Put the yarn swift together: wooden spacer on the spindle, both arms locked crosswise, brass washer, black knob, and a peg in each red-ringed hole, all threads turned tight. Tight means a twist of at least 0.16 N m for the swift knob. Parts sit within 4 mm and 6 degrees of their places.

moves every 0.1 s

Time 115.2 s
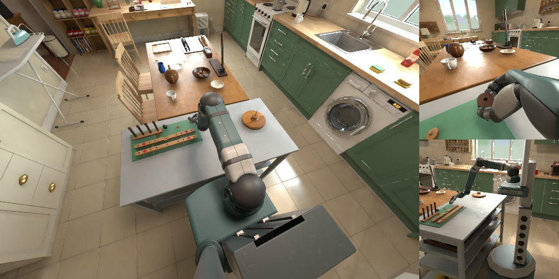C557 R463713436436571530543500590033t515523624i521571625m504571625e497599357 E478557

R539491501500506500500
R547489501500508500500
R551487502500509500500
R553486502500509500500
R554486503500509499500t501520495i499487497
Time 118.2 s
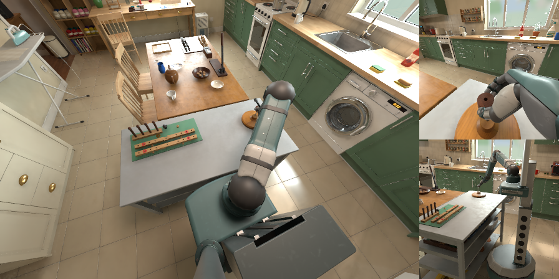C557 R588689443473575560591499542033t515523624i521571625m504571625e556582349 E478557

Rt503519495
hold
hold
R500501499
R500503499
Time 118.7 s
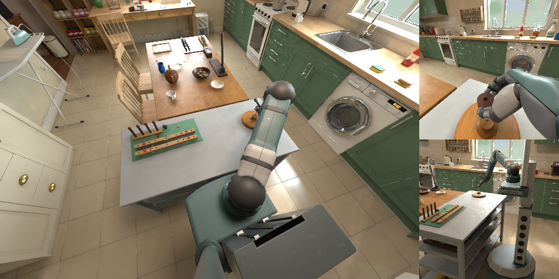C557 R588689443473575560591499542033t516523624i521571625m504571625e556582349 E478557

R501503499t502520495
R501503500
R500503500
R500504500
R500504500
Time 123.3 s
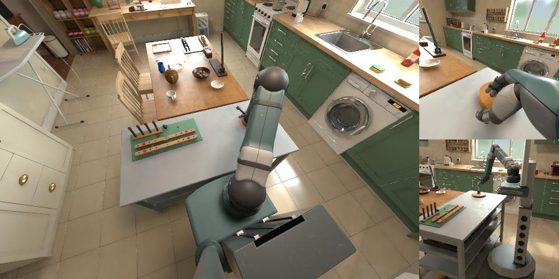C557 R554688425467584544576496565044t515517624i521576625m504576625e543568346 E478557

R443503489495484495500
R442503490495483494500
R442504490495483494500
R442505490495483494500
R443505491495483494500
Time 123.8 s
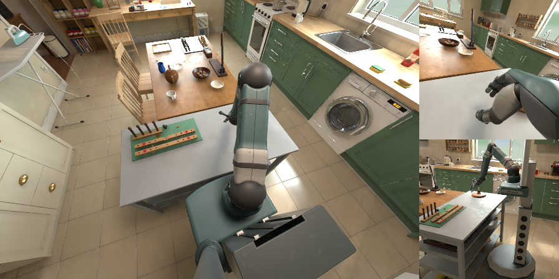C557 R525691419466591525553496585044t515517624i521576625m504576625e529565346 E478557

R443506491496483494500
R443506491496483495500
R443507491496483495500
R442507491497482494500
R442508492498482495500
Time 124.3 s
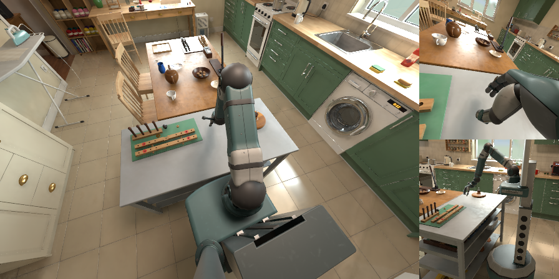C557 R496695414471595509523498597044t515517624i521576625m504576625e515565346 E478557

R442508491498483495500
R442509491498484496500
R443509491498485497500
R445509490499486498500
R447509490500488499500
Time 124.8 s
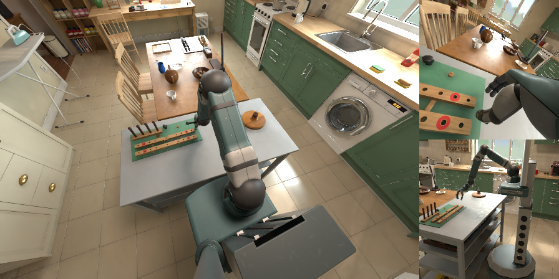C557 R468700409476597499495500600044t515517624i521576625m504576625e500569346 E478557

R449509491500490500500
R453509491500491500500
R456508492500492500500
R459509491500492500500
R462508492500493500500
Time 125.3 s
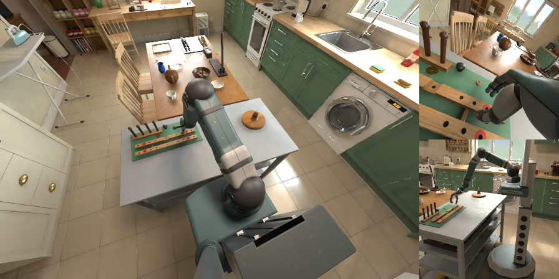C557 R445705405477597495480500598044t515517624i521576625m504576625e487576344 E478557

R465508492500494501500
R469507493500495501500
R472507493500495500500
R474507494500495500500
R477507494500496500500
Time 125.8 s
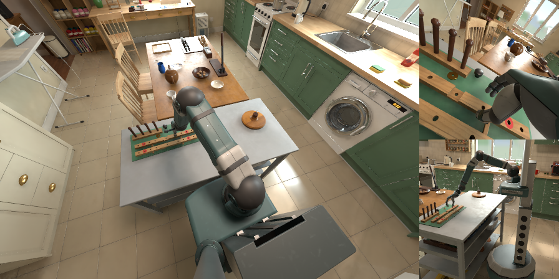C557 R429708402478597493471500596044t515517624i521576625m504576625e479582342 E478557

R481506495500497501500
R484505495500497501500
R486504495
R488503496500498500500
R492503497
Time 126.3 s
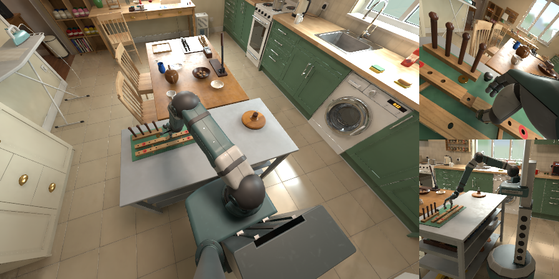C557 R422711400478597492466500594044t515517624i521576625m504576625e475585341 E478557

R495502498500499500500
R497501499
hold
hold
hold
R501504500
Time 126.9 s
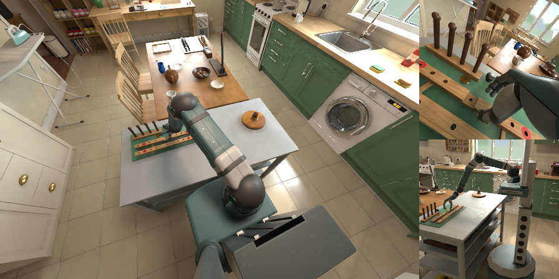C557 R421711399478597492466500594044t515517624i521576625m504576625e474586341 E478557

R501509500
R500513500
R500513500
R500511500
R501508500t500506500i500494500m500494500
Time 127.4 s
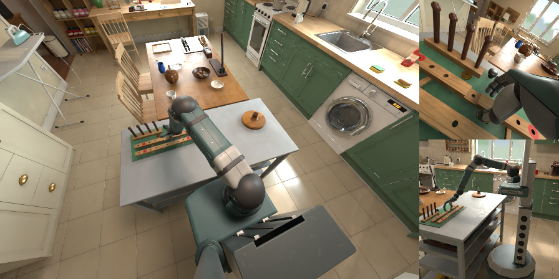C557 R421718399478597492466500594044t515517624i521576625m504576625e473591342 E478557

R501506500t500512500i500488500m500488500
R500504500i500488500m500488500
Rt500510500i500490500
Rt500503499i500498499m500498499
Rt501514496i500492497m500496498
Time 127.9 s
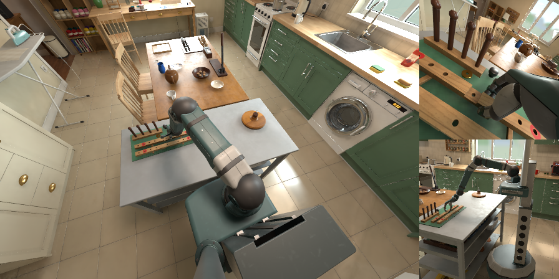C557 R421719399478597492466500594027t515525625i521566626m504566626e473592342 E478557

Rt503525491i499486494m500492496
Rt503528490i499483494m500491496
Rt503528490i499482494m500490496
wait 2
R500497500
R501494500
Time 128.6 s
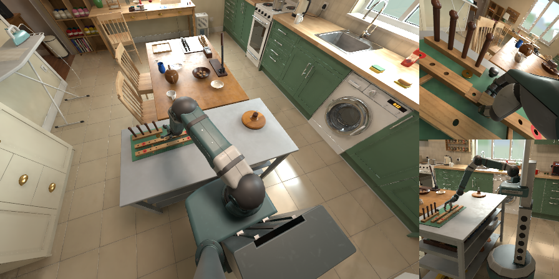C557 R421718399478597492466500594024t515527624i521566625m503566625e473592342 E478557

R500489500
R500486501
R500487501
R500491500
R500495500
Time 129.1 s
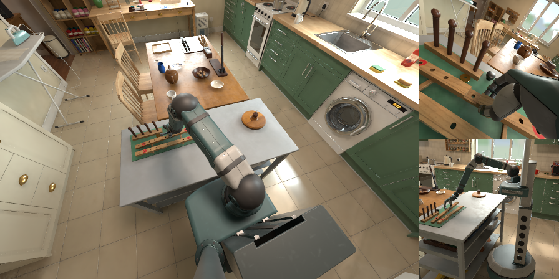C557 R421713399478597492466500594024t515527624i521566625m503566625e474588341 E478557

hold
hold
Rt501527491m501486495
R502499500
R511495502500501500500
R523490506500504500500
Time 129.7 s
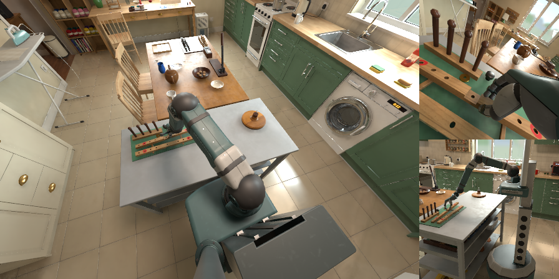C557 R423712399478597492467500594021t515529624i521563624m503567626e475586341 E478557

R536486509500506500500
R546484511500508500500
R551484512500509500500
R552484512500510500500
R553485513500510500500
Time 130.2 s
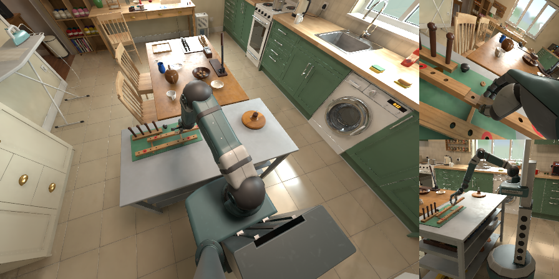C557 R446705405476597495481500598021t515529624i521563625m503567626e487576344 E478557

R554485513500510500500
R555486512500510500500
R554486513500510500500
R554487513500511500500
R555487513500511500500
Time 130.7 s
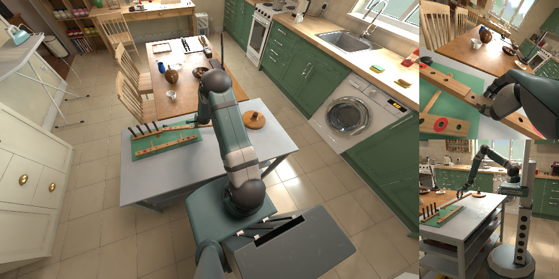C557 R474697411476597500500500600021t515529624i521563625m503567626e502568345 E478557

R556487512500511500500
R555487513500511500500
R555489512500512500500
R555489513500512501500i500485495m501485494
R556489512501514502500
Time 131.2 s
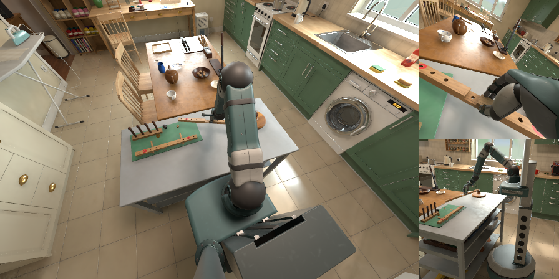C557 R502691418476597505521500598021t515529624i521563625m503567626e516563345 E478557

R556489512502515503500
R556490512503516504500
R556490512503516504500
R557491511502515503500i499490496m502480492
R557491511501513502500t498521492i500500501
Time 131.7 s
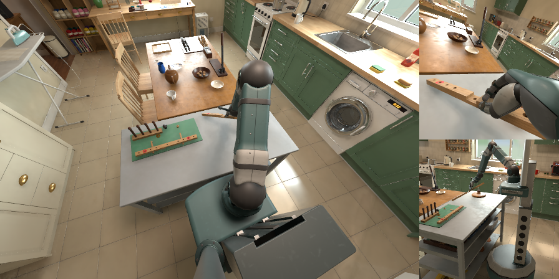C557 R531686424473595517547498588010t519534623i521549620m503570627e530562344 E478557

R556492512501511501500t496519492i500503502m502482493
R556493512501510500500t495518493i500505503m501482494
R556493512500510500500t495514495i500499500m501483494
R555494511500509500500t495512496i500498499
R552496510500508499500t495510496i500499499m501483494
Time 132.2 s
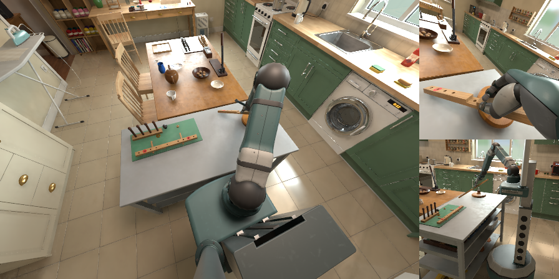C557 R559682431475594522563499578012t517533624i521550622m504570627e542564343 E478557

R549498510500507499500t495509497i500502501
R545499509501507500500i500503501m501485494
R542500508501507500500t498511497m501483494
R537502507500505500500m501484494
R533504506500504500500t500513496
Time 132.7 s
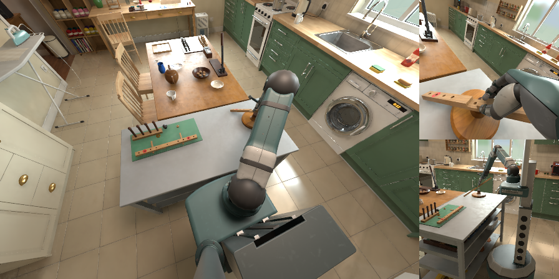C557 R581683436478594525572499570016t513530624i521552622m504568627e552570344 E478557

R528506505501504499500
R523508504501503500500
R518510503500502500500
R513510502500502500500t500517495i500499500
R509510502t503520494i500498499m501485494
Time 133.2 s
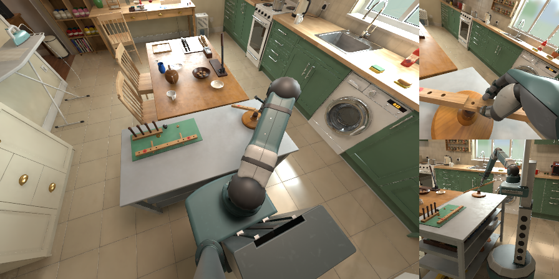C557 R592687438479594526575499566017t511528624i521552622m504567627e557577346 E478557

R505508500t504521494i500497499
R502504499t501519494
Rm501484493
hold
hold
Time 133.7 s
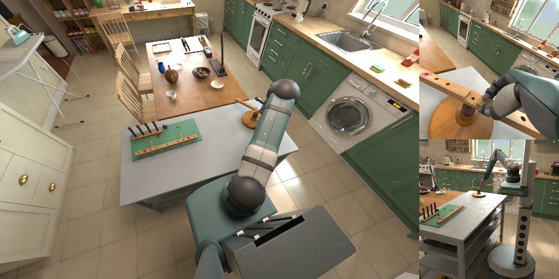C557 R593689438480594526576498565015t515529624i521551622m505567627e557579347 E478557

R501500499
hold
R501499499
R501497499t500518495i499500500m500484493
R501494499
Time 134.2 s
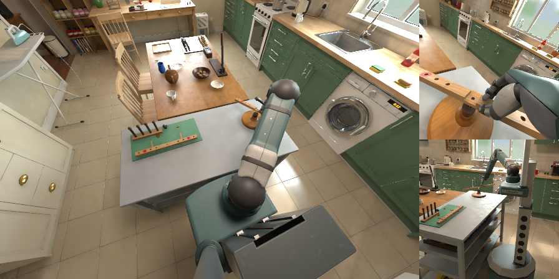C557 R593689438480594526576498565015t515529624i521551622m505567627e557578347 E478557

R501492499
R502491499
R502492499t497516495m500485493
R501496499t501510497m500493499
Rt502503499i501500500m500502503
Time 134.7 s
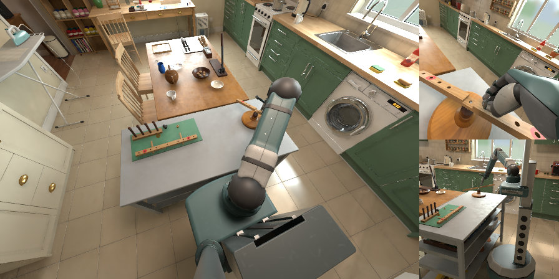C557 R593686438480594526576498565000t514542621i520552622m505553620e557576346 E478557

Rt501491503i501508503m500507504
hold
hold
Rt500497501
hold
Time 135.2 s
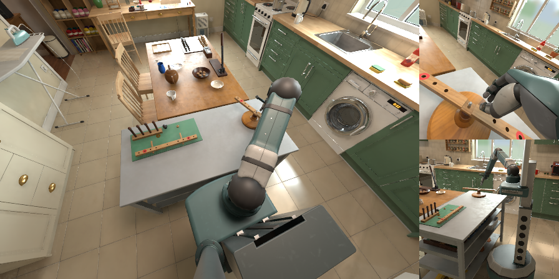C557 R593686438480594526576498565011t515533624i521560625m505560625e557577346 E478557

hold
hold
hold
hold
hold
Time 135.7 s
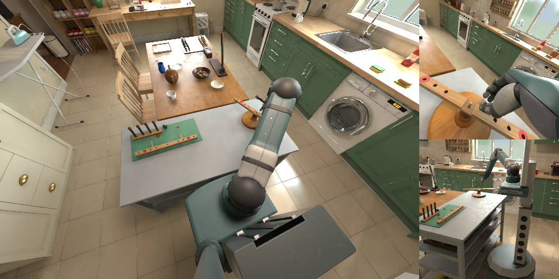C557 R593686438480594526576498565012t515533624i521560625m505560625e557577346 E478557

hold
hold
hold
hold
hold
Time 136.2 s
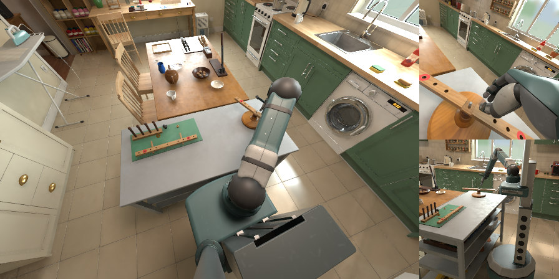C557 R593686438480594526576498565012t515533624i521560625m505560625e557577346 E478557

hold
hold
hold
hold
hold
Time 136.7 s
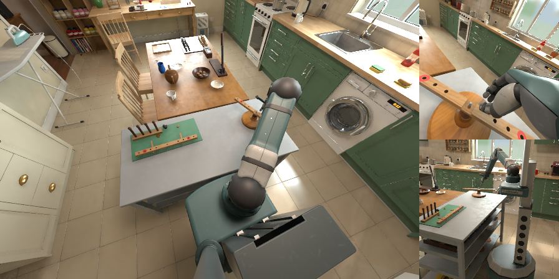C557 R593686438480594526576498565012t515533624i521560625m505560625e557577346 E478557

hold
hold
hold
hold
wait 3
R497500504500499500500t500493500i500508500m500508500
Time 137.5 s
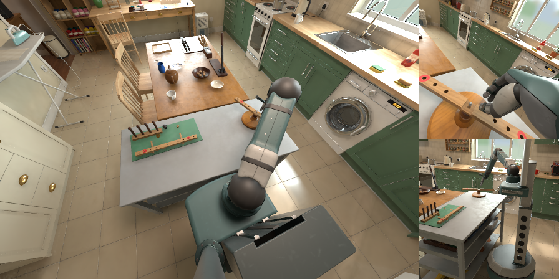C557 R593686438480594526576498565013t515533624i521560625m505560625e557577346 E478557

R493500508t500483500i500517500m500514500
R488501514500498500500m500514500
R483502519500497500500t500490500m500510500
R480503523499496500500
R479505524499496500500
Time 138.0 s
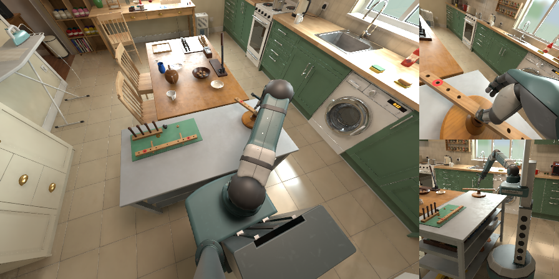C557 R586687447478594524572499570045t515516624i521577625m505577625e554581349 E478557

R479508523500496500500
R481511521500497500500
R484515518500497500500
R488518514500498500500
R492520509
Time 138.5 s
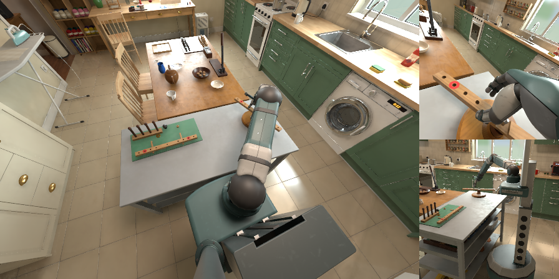C557 R578694456476594522568500574046t515516624i521577625m505577625e551591354 E478557

R496519505
R498516502500500500500
R499513500500499500500
R498508500499497498500
R496503501497494496500
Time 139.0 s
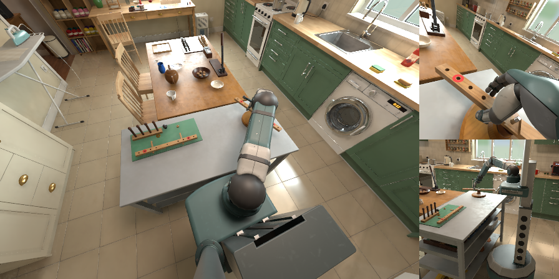C557 R576701457477595520565500576046t515516624i521577625m505577625e550598356 E478557

R494500500496492495500
R492499499496491494500
R490499497496489493500
R488499496495488493500
R487499494495487493500
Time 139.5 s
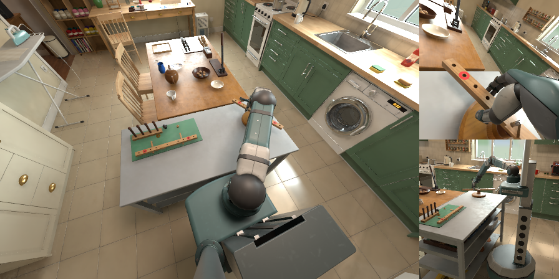C557 R572701456485599509550500587046t515516624i521577625m505577625e548597357 E478557

R487499491496487492500
R487500487496486491500
R487500485496485491500
R488500483496485490500
R490500481497485490500
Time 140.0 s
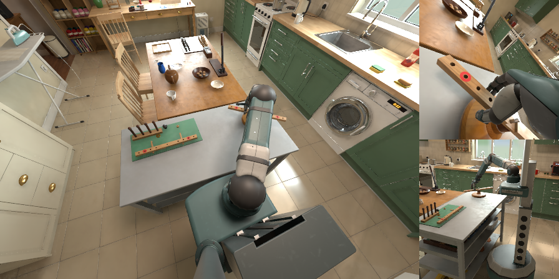C557 R566701448501600500525500597046t515516624i521577625m505577625e545590356 E478557

R493499480498485490500
R495500479498486490500
R497501479498486490500
R499500479499487490500
R501500480500488490500
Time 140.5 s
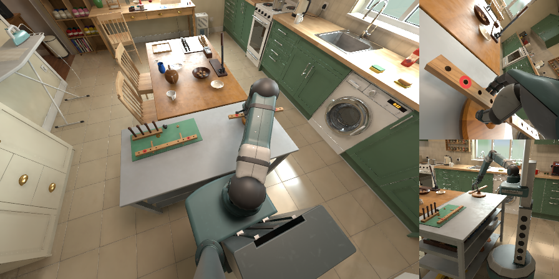C557 R565701437520598500500500600046t515516624i521577625m505577625e544582353 E478557

R503500481500489490500
R504500483500490490500
R505501485501491491500
R505501488501492491500
R505501490501492492500
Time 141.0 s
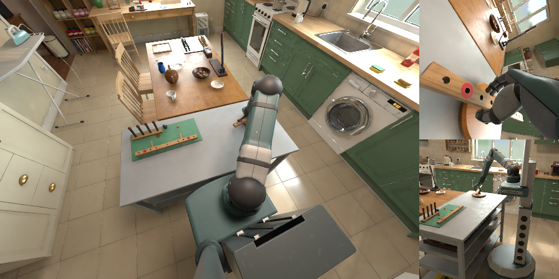C557 R568701429536593507483500598046t515516624i521577625m505577625e544578351 E478557

R503500492501493492500
R502500494501494493500
R500496498501496496500
R499492501
R499488502
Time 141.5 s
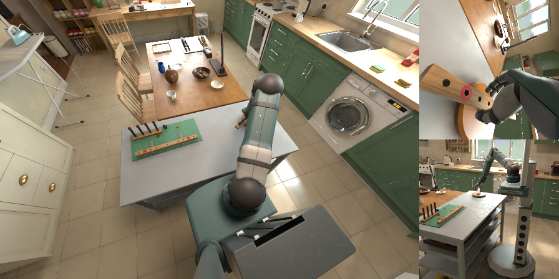C557 R568699428542590511475500597046t515516624i521577625m505577625e544576350 E478557

R500486501
R500487500
R500489500
R500494500
hold
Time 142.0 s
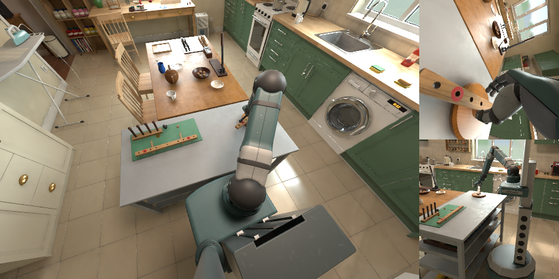C557 R568694428542590511475500597046t515516624i521577625m505577625e543571348 E478557

hold
hold
R489496497500498500500t500501500i500499500m500499500
R476493493500496500500
R463492489500493500500
R454493486500492500500
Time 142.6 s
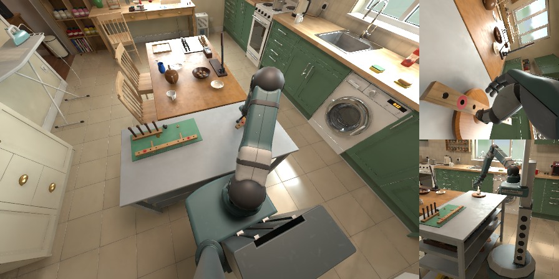C557 R560691426542590513470500595045t515517624i521577625m505576625e539568347 E478557

R449495484500491500500
R447497484500490500500
R447499483500490500500
R446501483499490500500
R446503483499489500500
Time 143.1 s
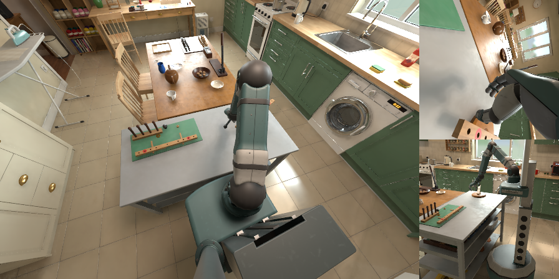C557 R533690417539590521454500589044t515517624i521577625m505576625e527562344 E478557

R445505483500489500500
R446506482500490501500
R446506483499491503500
R447506483498495506500
R447507483497498509500
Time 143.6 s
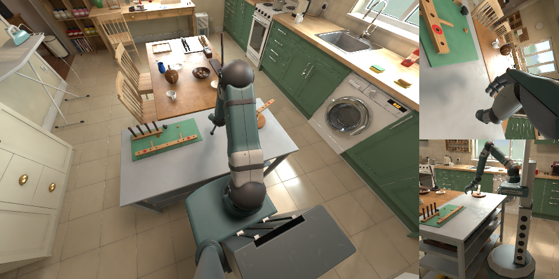C557 R505693409532591526440499580044t515517624i521577625m505576625e513561343 E478557

R447508483496502512500
R447509483495504513500
R448509484495505514500
R449509484494507515500
R451509484493508514500
